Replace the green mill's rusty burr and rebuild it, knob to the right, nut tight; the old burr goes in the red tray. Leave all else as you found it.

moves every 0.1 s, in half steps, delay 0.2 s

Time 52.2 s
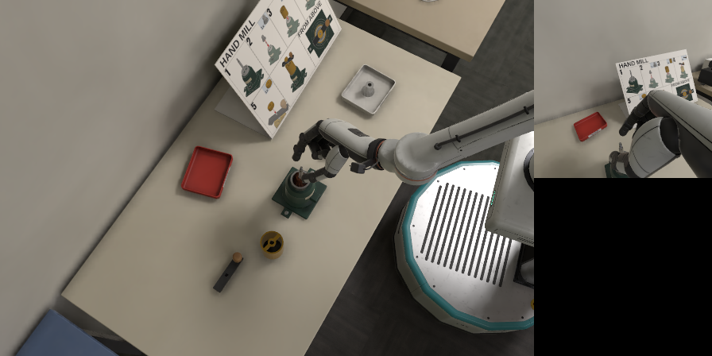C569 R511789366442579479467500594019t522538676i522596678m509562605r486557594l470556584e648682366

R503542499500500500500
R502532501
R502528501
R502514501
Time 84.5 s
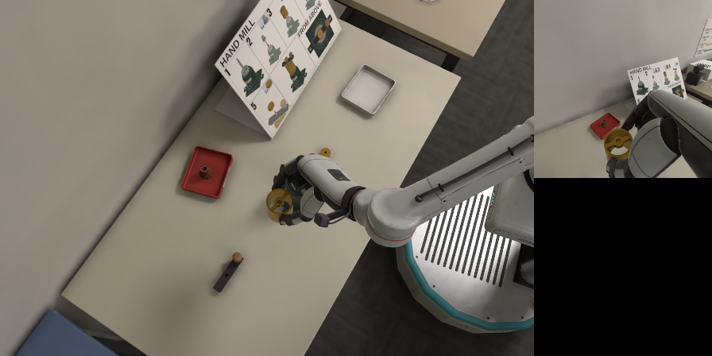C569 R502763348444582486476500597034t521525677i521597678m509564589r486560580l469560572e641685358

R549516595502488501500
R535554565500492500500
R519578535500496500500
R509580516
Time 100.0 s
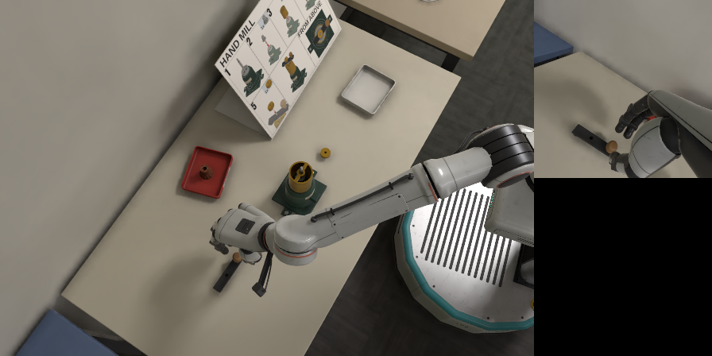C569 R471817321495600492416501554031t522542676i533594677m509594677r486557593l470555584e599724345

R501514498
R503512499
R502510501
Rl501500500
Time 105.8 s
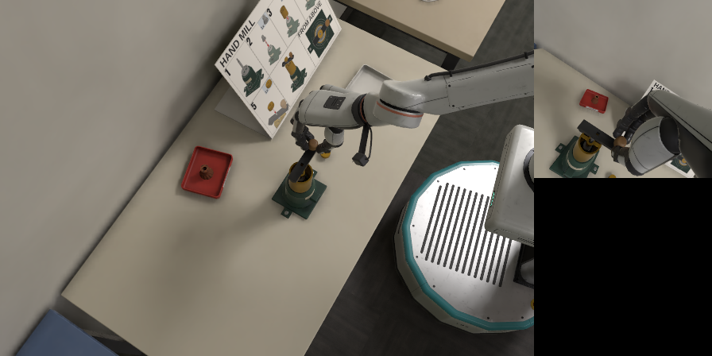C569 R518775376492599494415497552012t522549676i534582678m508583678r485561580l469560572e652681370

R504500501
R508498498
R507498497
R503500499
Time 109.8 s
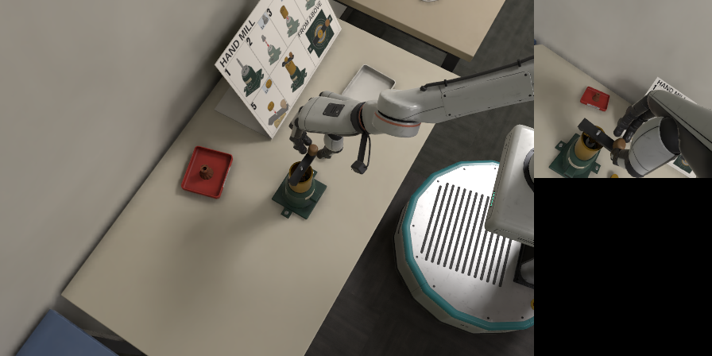C569 R517780375493600495415496552027t521542676i534590678m508591678r486560582l468559574e650681369

R503496502t500499500i500502500m501502500r500498508l501498507
R503482502t500494500i500506500m500506500r500499507l501499506
R507464505r500500503l500501504
R519454522502506501500r500499502l501500503
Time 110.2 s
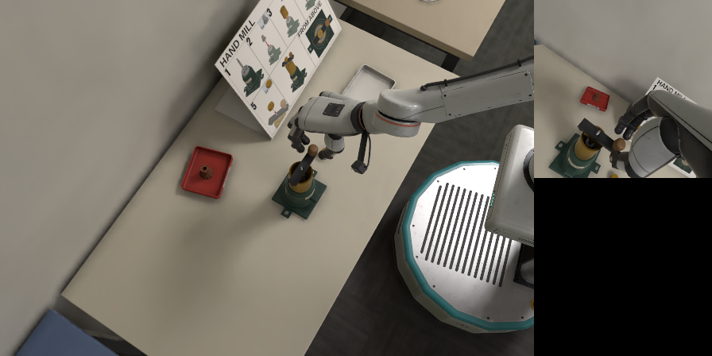C569 R517779375493600495415496552034t521539676i534594678m509594678r486558591l469556582e651681369

R535458544503514499500
R550492561503522499500
R554536569504524498500
R540578554504518498500
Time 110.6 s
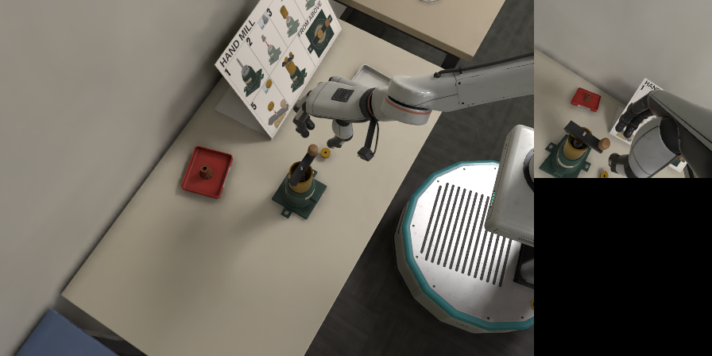C569 R525774386492600498421495562042t521535676i534598678m509598678r486557593l470556585e658680370

R525604534503512499500
R513616516
R509616508503504499500
R505608503
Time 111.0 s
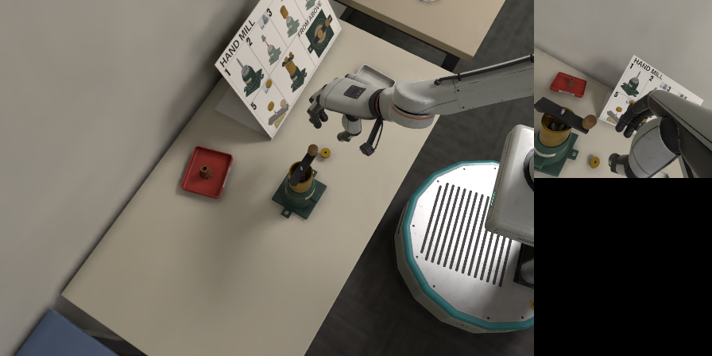C569 R530792392493600500426495567042t521535676i534598678m509598678r486557593l470556585e654680371

R504594501
R503570499
R503544499499500502500
R504520498
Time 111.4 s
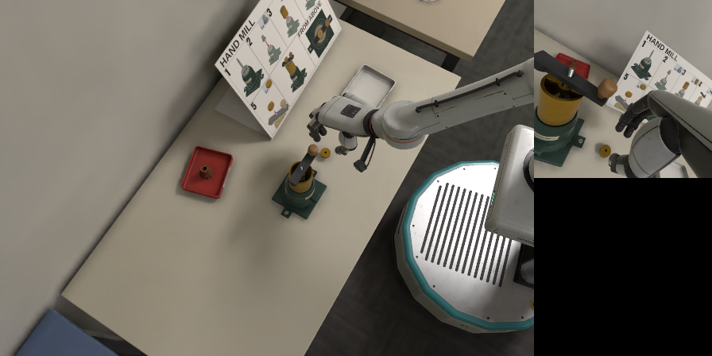C569 R530812393493600501427494568042t521535676i534598678m509598678r486557593l470556585e642684371

R503504499
hold
hold
hold
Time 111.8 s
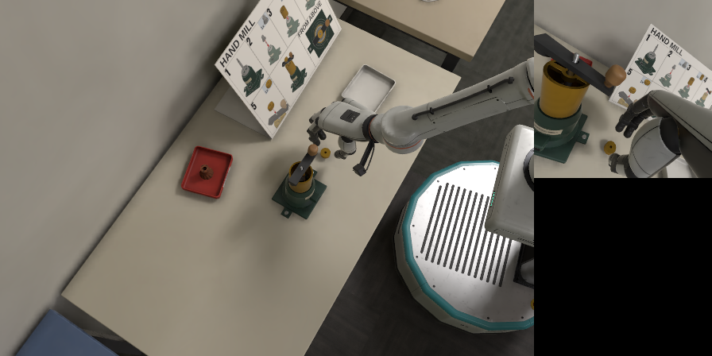C569 R531815393493600500427494568042t521535676i534598678m509598678r486557593l470556585e641684371

R499514502t500502500i500498500m500498500
R496530502t501506499i499497499m500497499l500500499
R496536502t500502500i500498500m500498500l501500500
R497532501500500500500t500506499i500497499m500497499r500500499l500500499
R500526500t501511497i500495499m500495498r500500496l501500496
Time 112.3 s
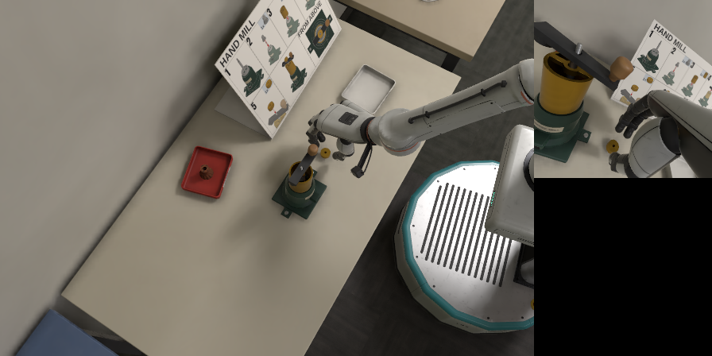C569 R530820393493600500427495568036t522539676i533596678m509596678r486557593l470556584e637686372

R500520500t500498500i500501500m500501500r500500501l500500501
R502510501t500495501i500502501m500502501l500500501
Rt499491502r500500503
Rt500497501
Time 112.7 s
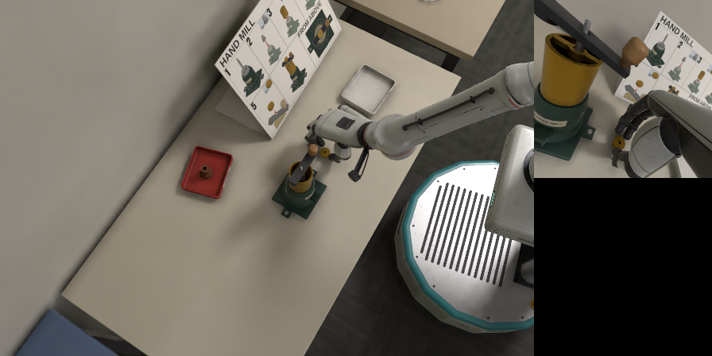C569 R529825393493600501427495568035t522539676i534596678m509596678r486557594l470555584e633688372

Rt500498501
Rt500502501i500497500m500497500
Rt500505500i500495500m500495500
Rt500505500i500495500m500495500
Rt500506500i500495500m500495500
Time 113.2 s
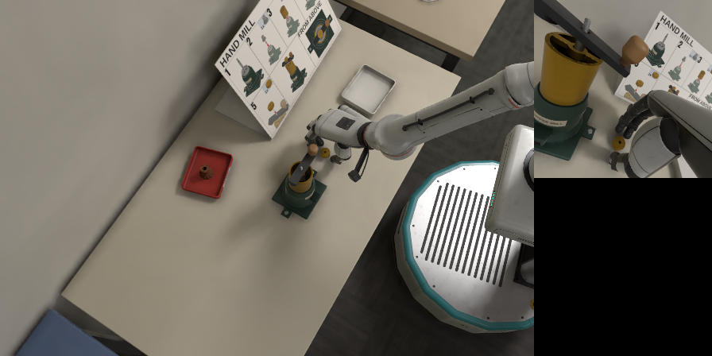C569 R529825393493600500427495568033t521539677i534593678m509593678r486557594l469555584e633688372

Rt500505500i500495500m500495500
Rt500505500i500495500m500495500
Rt500505500i500495500m500495500
Rt500501500i500494500m500499500
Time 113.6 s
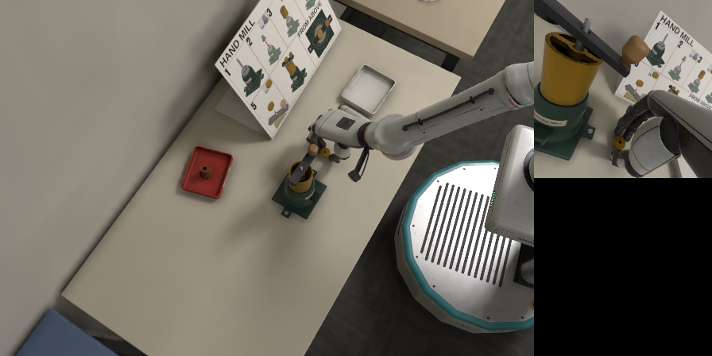C569 R529825393493600500427495568021t522545677i534587678m509587678r486557594l469555584e633688372

Rt500505498i499498499m500498499r500500499
Rt500510497i499497498m500497498r500501496l501501497
Rt501512497i499497498m500496498r500500496l501501496
Rt501509498r500500496
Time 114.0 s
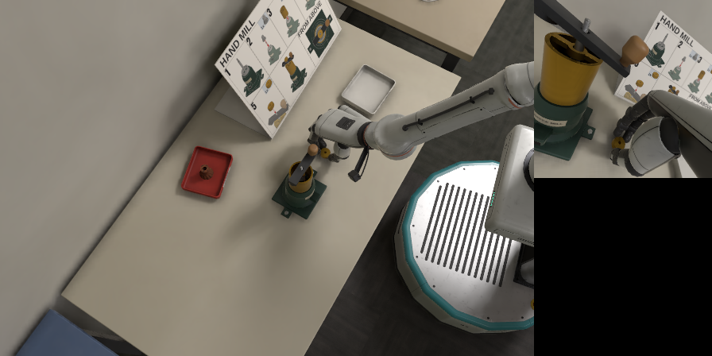C569 R529825393493600501427495568019t521546677i534586678m509586678r486557593l470556584e633688372

Ri499495499r500500496l501501496
Rr500500496
Rr500501496l501501497
R502496501t501509497m500495498r500501496l500501497
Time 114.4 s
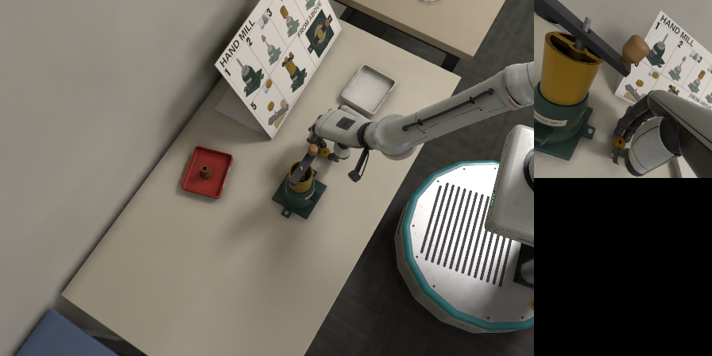C569 R529825393493600501427495568018t521547677i534586678m509586678r486557587l470557579e633688372

R502480501r500501496l500501497
R502460501r500501496l500501497
R502428501t501510497i499494498r500501497l500501497
R503404499t501511497r499501497
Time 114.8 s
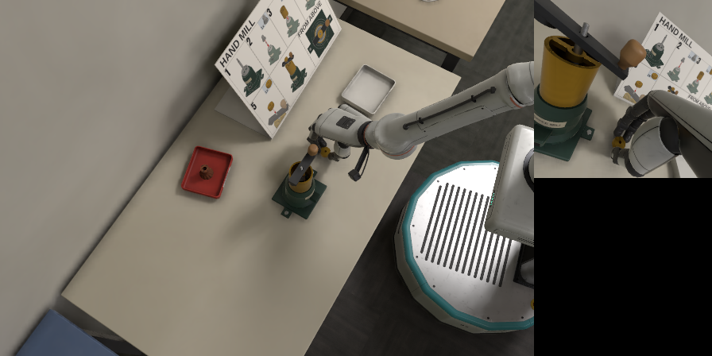C569 R529820393493600501427494568018t521547676i534586678m509586678r486558582l470559574e636686372

R501388498500498500500t501512497m499494498r499502498
R499380494500496500500l500500499
R495374489501492498500r500502499
R491378484501486498500i499494498
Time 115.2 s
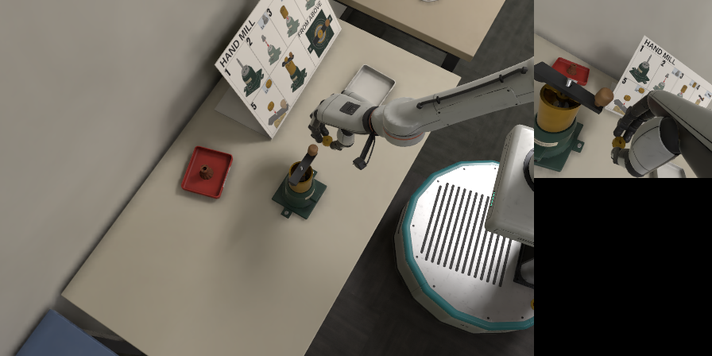C569 R529799393492600501426494567017t521547676i534586678m509585678r486560580l469559573e649681371

R482388473498478499500
R476398464498472499500
R472426456501468498500
R468452451500464500500
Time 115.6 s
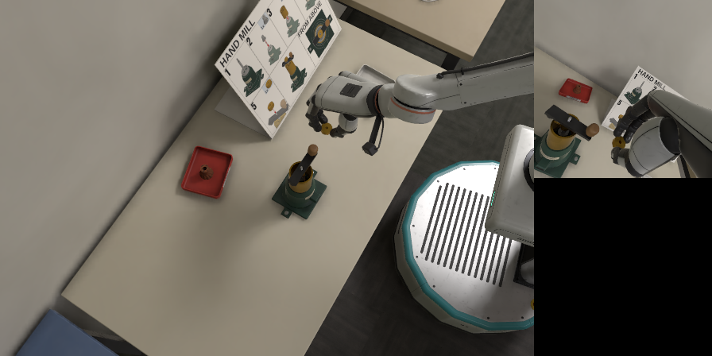C569 R524773386493600500415494553017t521547676i534586678m508585678r486561579l469559572e658679371

R466480450498462499500
R465492452497462501500
R465498449499462502500
R466502450499462502500
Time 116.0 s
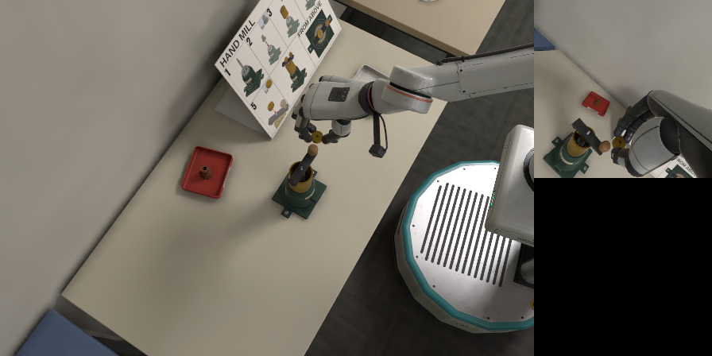C569 R518769376494600498405495531017t521547676i534586678m508585678r486561579l469559572e655680371

R471516458497468501500
R477532467496474502500
R488536482
R498530496498496503500
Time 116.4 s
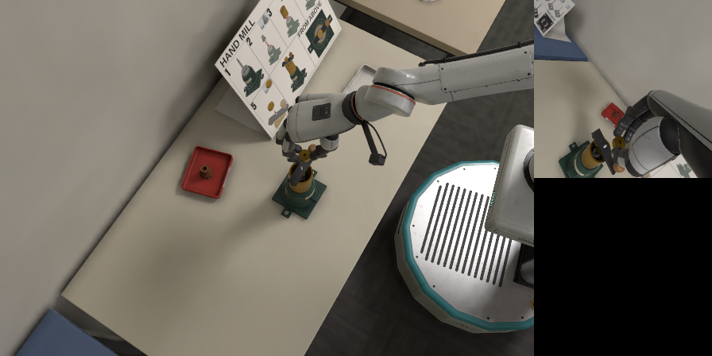C569 R511773366495600497400495507017t521547676i534586678m508585678r486561579l469559572e648682370

R503516499
hold
hold
hold
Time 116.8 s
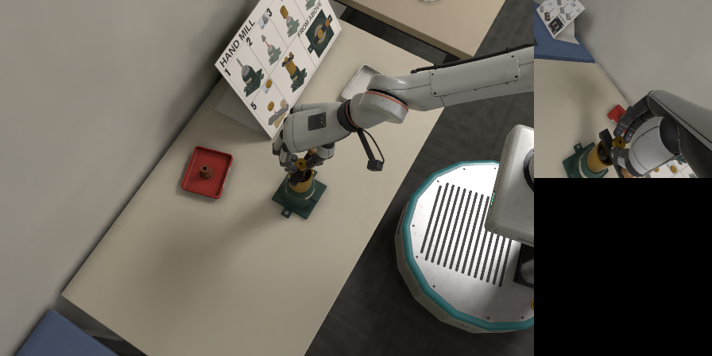C569 R510777365494600496400494505017t521547676i534586678m508585678r486561579l469559572e646682371

R503502502
R504508501
hold
R503502499
R504500501
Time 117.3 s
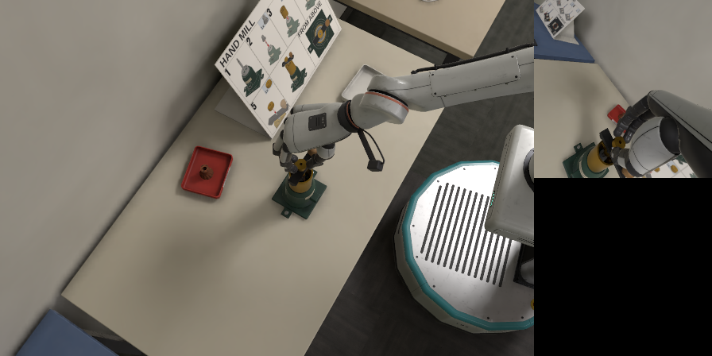C569 R510778365494600496400494505017t521547676i534586678m508585678r486561579l469559572e646682371

R506502502
R505502503
R502500504
R501500503
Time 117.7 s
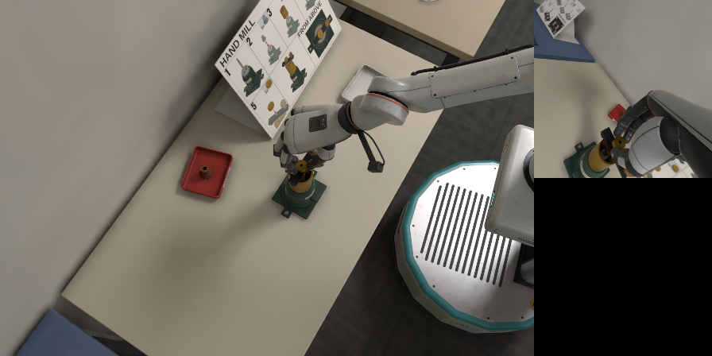C569 R511779365494600496400494505017t521547676i534586678m508585678r486561579l469559572e646682371

R499500502
R498500499
R502500497500500500500
R503502499
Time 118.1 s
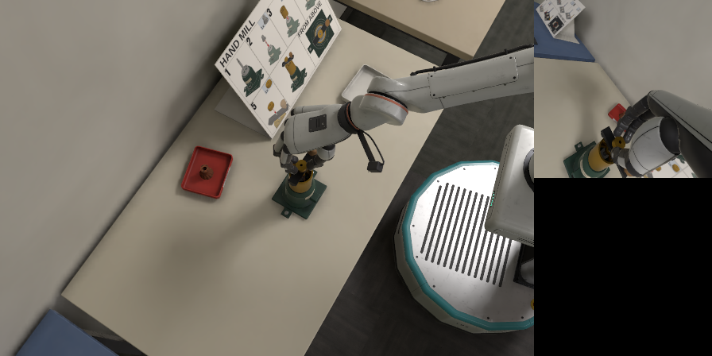C569 R510780365494600496400494505017t521547676i534585678m508585677r486561579l469559572e645683371

R503504502
hold
hold
hold
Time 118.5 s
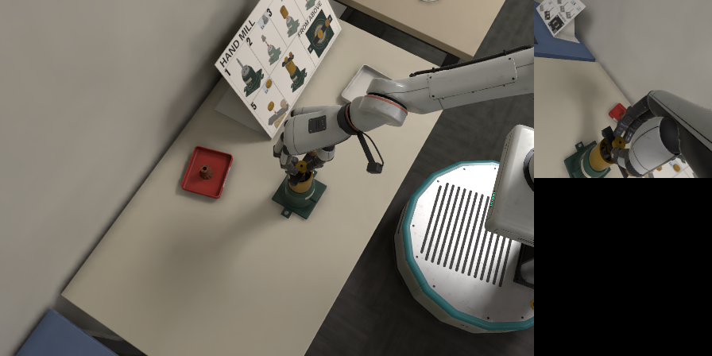C569 R511780365494600496400494505017t521547676i534585678m508585678r486561579l469559572e645683371

R501498503500508500500
R499498502500518500500
R500500500500526500500
R500500500500532500500
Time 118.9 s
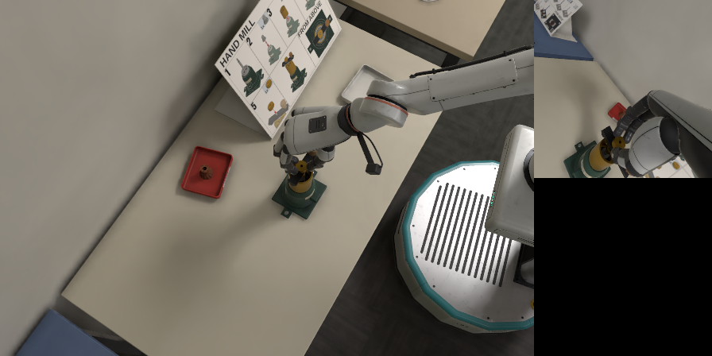C569 R511780365494600496401495511017t521546676i534585678m508584677r486561579l469559572e645683370

R502498501500538500500t503512497i498494498m500496498
R501500498500546500500
R501500498500552500500
R500498500502554501500
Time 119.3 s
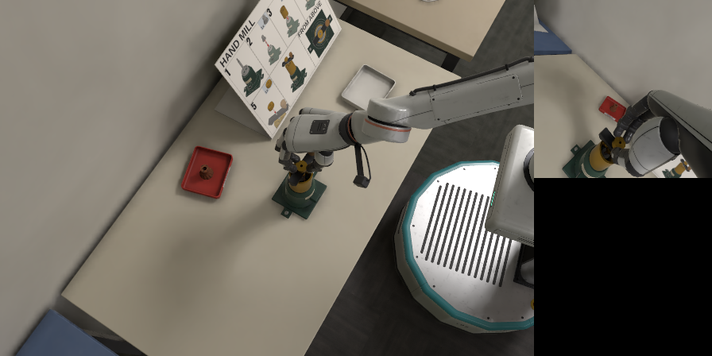C569 R511781365493600498410495543017t521546676i533585678m508585677r486561579l469559572e645683368

R500498500502562501500
R500498500500572500500
R500498500501562498500
R500498500503532499500
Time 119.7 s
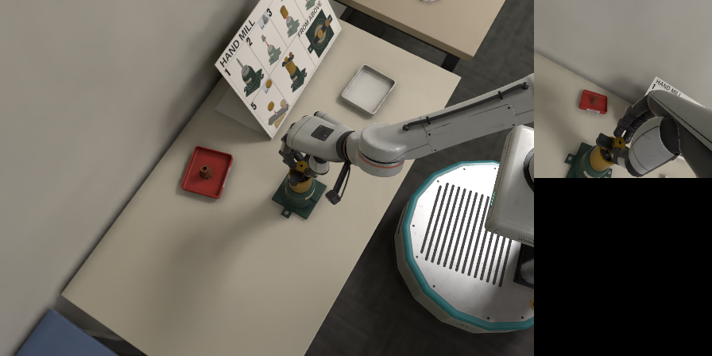C569 R511781365493600501440495580017t521546676i533585678m508584677r486561579l469559572e637686363

hold
hold
Rt502509498i499496499m500497499
R501498503500498500500t501503500i500499500m500499500
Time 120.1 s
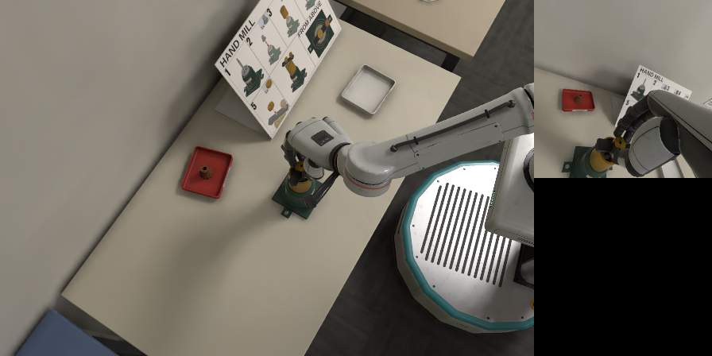C569 R510781365493600502447494584017t521546676i533585678m508585677r486561579l469559572e634688361

R501498503500496500500t500499500i500501500m500501500
R502498501500496500500t500499500i500501500
R502498501500492500500t500499500i500502500m500503500
R502498501500484500500t500498500i500503500m500503500
R503498502500458500500t500497500i500503500m500504500
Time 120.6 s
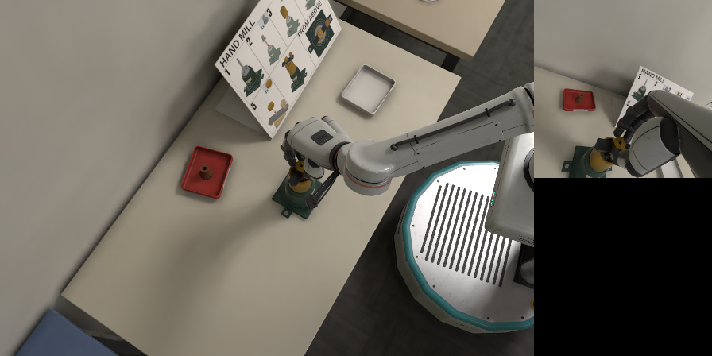C569 R510781365493600502443494582021t521544677i533586678m508586677r486561579l469559572e635687361

R503498502500432500500t500498499
R505496503500432500500m500501500
R505496503499444502500i500501500m500501500r500500504l501498505
R503496502499452502500t501500500i500502500r500498505l500498504
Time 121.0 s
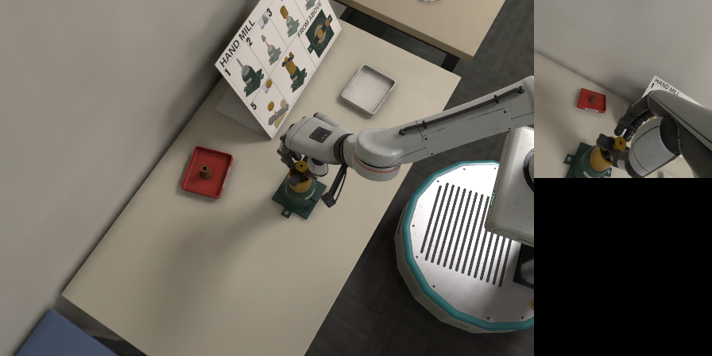C569 R510781365494600500418495558027t521541676i533589678m508590677r486561579l469559572e642684366

R502496504499454502500m501501500r500497510l501497508
R502496504498458503500r500499506l500499505
R504496505498462503500r500500505l501500505
R504496505497468501500r500500503l501500502
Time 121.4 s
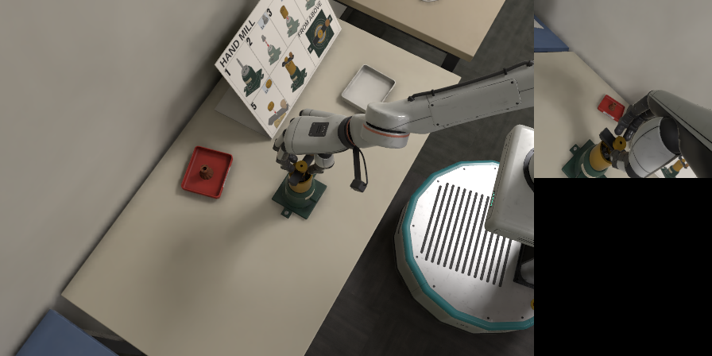C569 R510781365494600498402495521028t521541676i533591678m509591677r486558588l469556580e645683369

R501496503497480501500r500500503l501500502
Rr500500503l500500502
Rr500499502l500500502
R503498502500500500500
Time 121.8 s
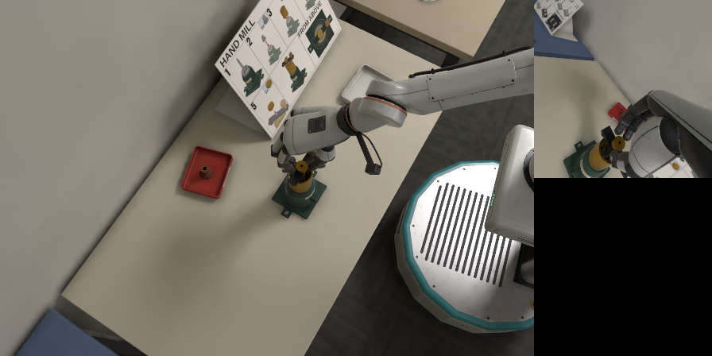C569 R510780365494600496400494505028t521541676i533591678m509591677r486558592l470556582e645683371

Rr500499501l501499501
R502496501
R491494489
R476490479
R469492478t500501500
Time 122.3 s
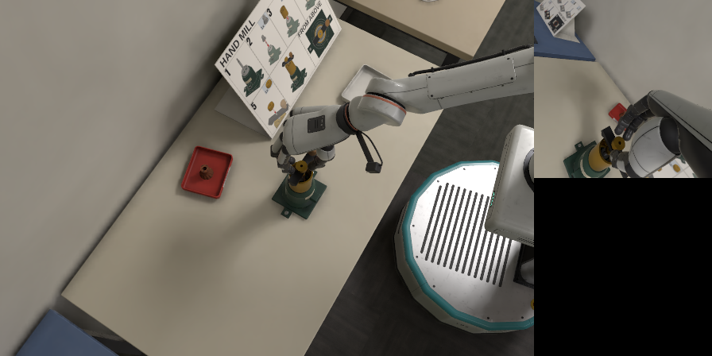C569 R510780365494600496400495505028t521541676i533591678m509591677r486557594l470555584e644683370

R467494487t501506499
R466494503t500510499
R469496517t498511498
R478498531t495511498
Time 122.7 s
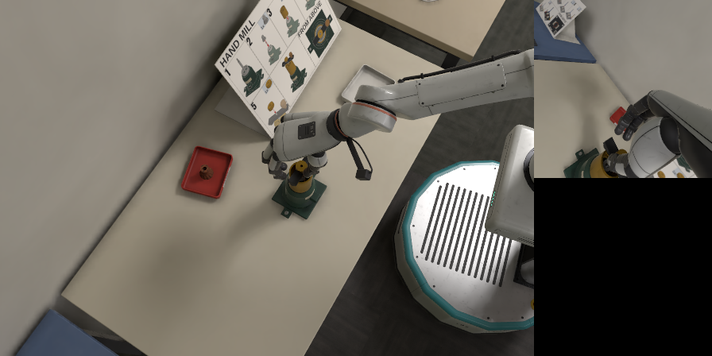C569 R503779361495600496400495505034t526536678i533591678m509591677r486557594l470555584e638685370

R492500540t492508498
R506500541t490503499
R520500531t493498500
R529498518t499495501
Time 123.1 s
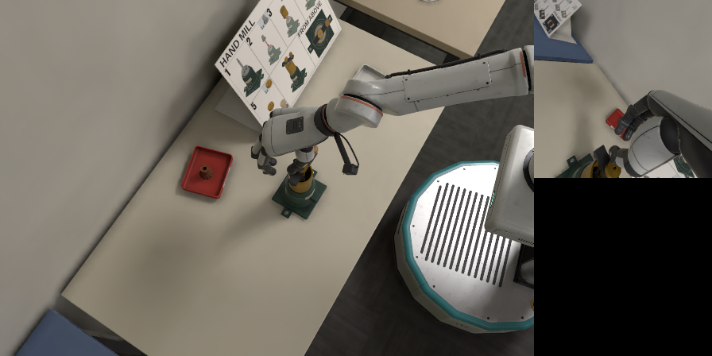C569 R500780368495600496400495505022t520548675i533591678m509591677r486557594l470555584e636686371

R534496507t502495501
R533498494t503495501
R530500482t504494501
R519500469t505494502m500501501
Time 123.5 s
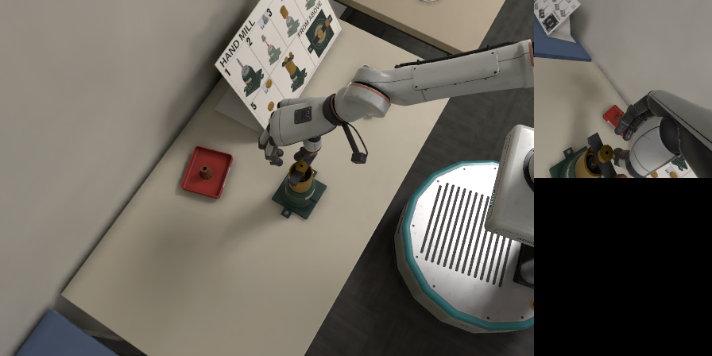C569 R505780370494600496400494505024t518546675i533591678m509591677r486557594l470555584e641684372

R506498463
R491498464t507500501
R479496474t507504500
R470496487t505507499
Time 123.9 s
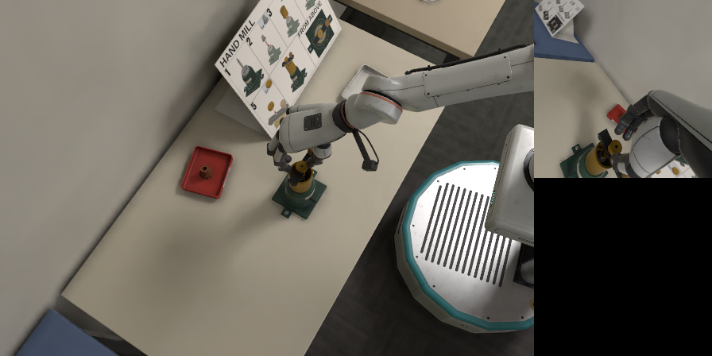C569 R508780364494600496400494505035t519535678i533591678m509592678r486557594l470555584e643684370

R466496501t502508498
R469496517t499509498
R478496528t496508498
R492498536t494506499
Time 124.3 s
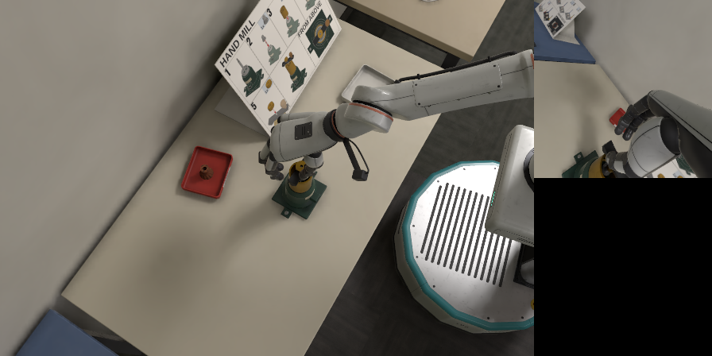C569 R501780362495600496400495505030t529540677i533591678m509592678r486557594l470555584e637686370

R504500539t491502499
R519500532t492498500
R528502522t493495501
R536500508t494492502
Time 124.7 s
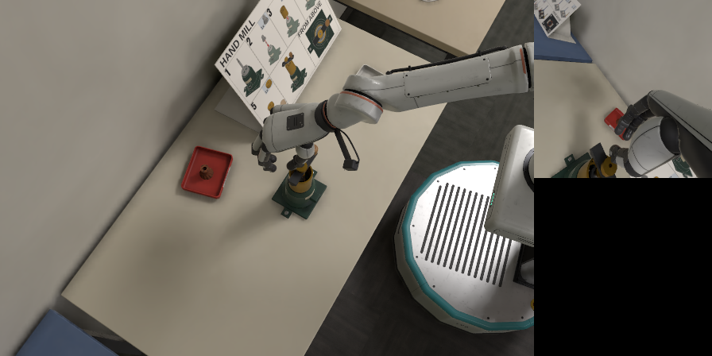C569 R500780368494600496400495505020t524550675i533591678m509592678r486557594l470555584e637686372

R536500493t498492502
R528498480t501494502
R518498471t503495501
R504496466t504498501
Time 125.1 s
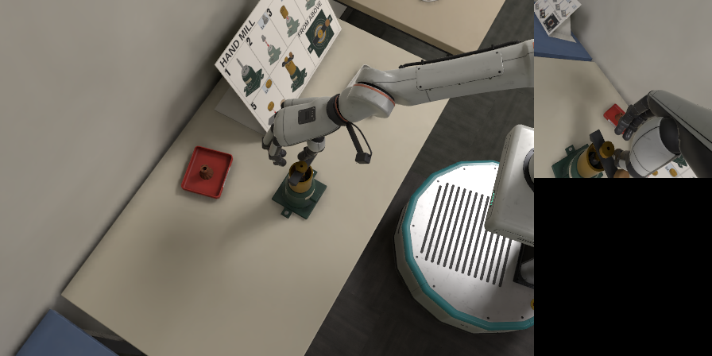C569 R507780369494600496400494505028t516542676i533591678m509592678r486557594l470555584e643684371

R491496467t506500500
R478496475t507503500
R469496486t507507499
R466496501t504510499
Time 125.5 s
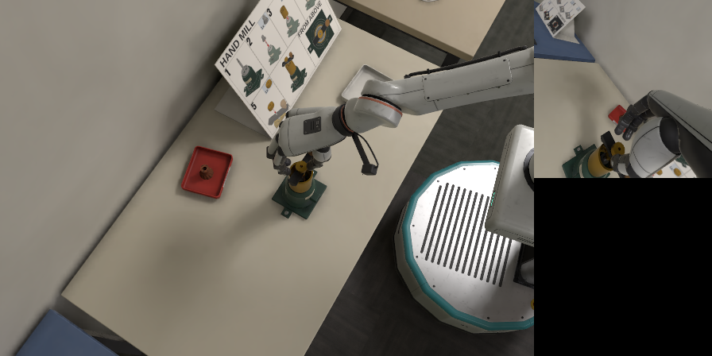C569 R507780362494600496400495505037t518533678i533591678m509592678r486557594l470555584e641684370

R467496516t501512498
R477496530t497511498
R490500539t494508498
R504498539t489505498
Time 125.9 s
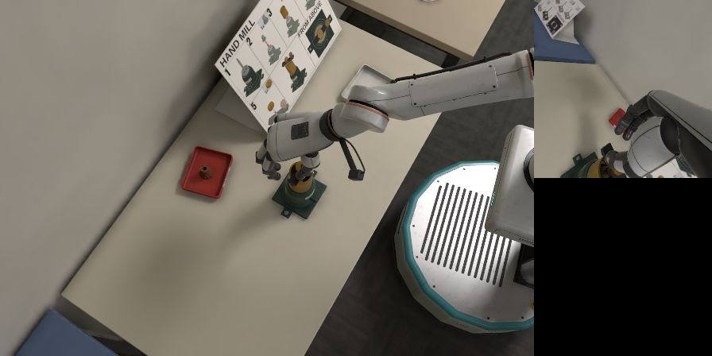C569 R500780362495600496400495505030t530540677i533591678m509592678r486557594l470555584e636686370

R518498534t490500499
R530500520t493496500
R534498507t496495501
R533498494t499494502
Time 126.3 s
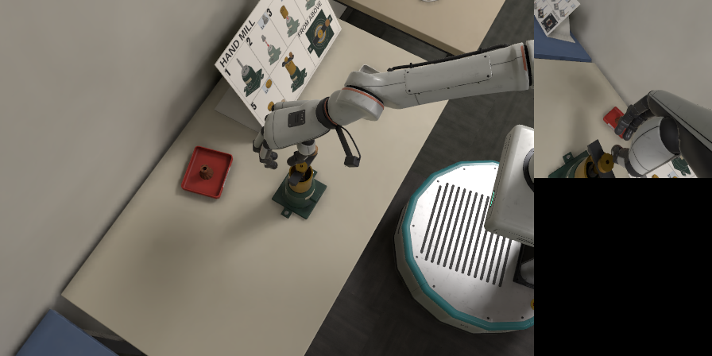C569 R502780370494600496400495505022t520548675i533591678m509592678r486557594l470555584e638685372

R527498482t502494502
R518500471t504494502
R507498466t506497501
R491498467t508499501
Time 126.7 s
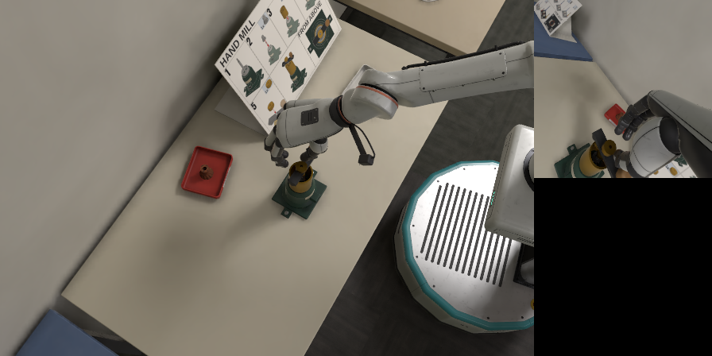C569 R508780367494600496400494505030t515540676i533591678m509592678r486557594l470555584e643683371

R477496474t508503500
R469496486t507507499
R466496501t503510498
R470496516t500511498
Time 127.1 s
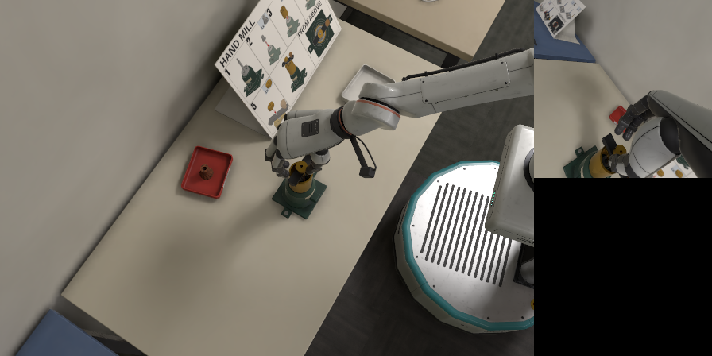C569 R505780361495600496400495505037t523533678i533591678m509592678r486557594l470555584e640685370

R478496528t497510498
R491498538t494507499
R503500541t491503499
R519502532t492499500
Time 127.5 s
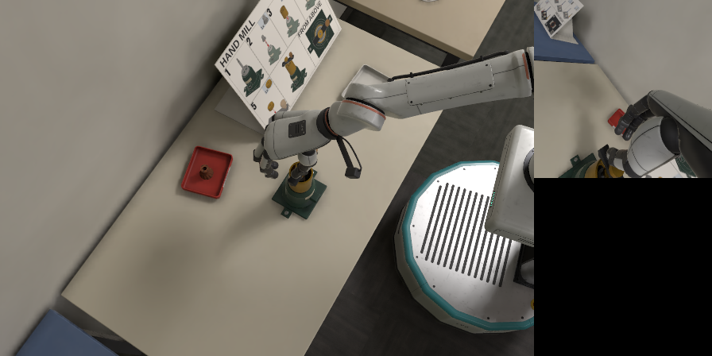C569 R499780365495600496400495505023t528547675i533591678m509592678r486557594l470555584e636686371

R528502522t493495501
R533498506t496493501
R536498493t498493501
R535500481t501493501
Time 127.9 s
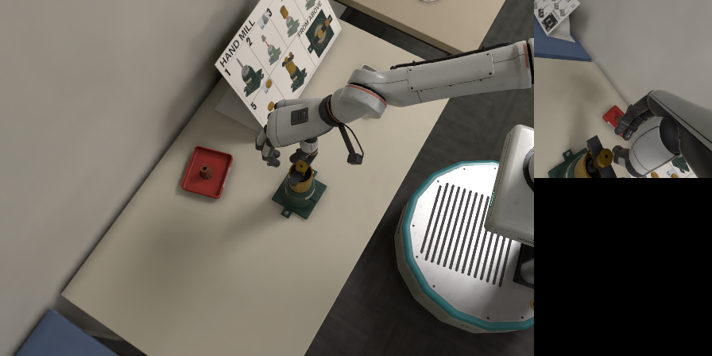C569 R504780370494600496400494505023t518547675i533591678m509592678r486557594l470555584e640685372

R532504471t503494502
R520504478t504497501
Rt503500500
Rt502502500
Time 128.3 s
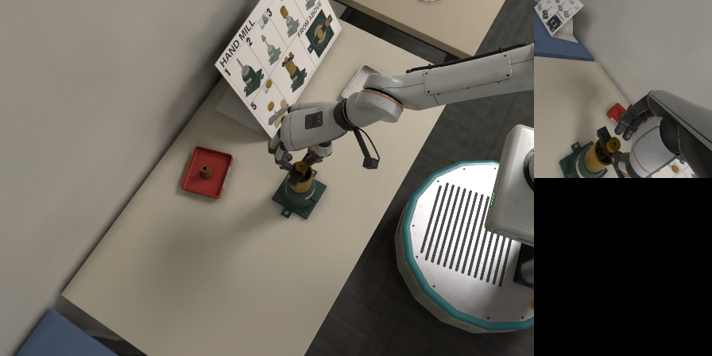C569 R510781366494600496400494505030t519540677i533591678m509592678r486557594l470555584e645683371

R502498501
R500498500
R490492490
R478488480
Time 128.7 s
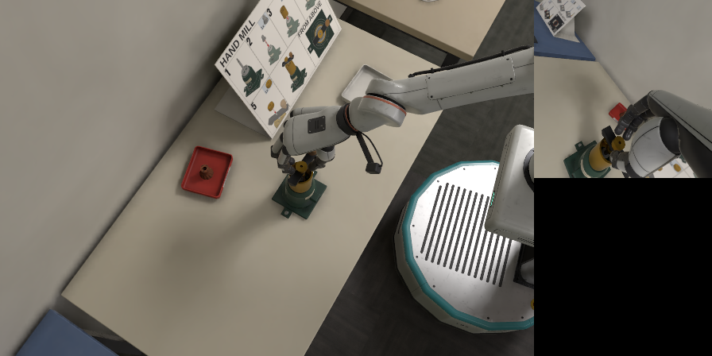C569 R510781365494600496400494505029t521541677i533591678m509592678r486557594l470555584e645683371

R469490478
R466494486t501506499
R466496503t501510498
R469498517t499512497
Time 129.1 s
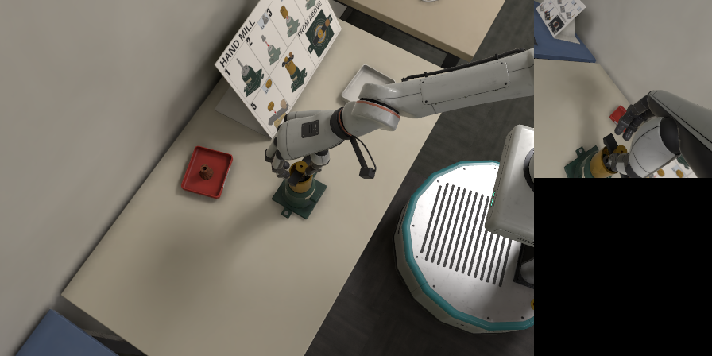C569 R505780361495600496400495505037t522533678i533591678m509592678r486557594l470555584e640685370

R480498530t495511497
R490500539t492508498
R505500542t490503499
R521500534t494498500
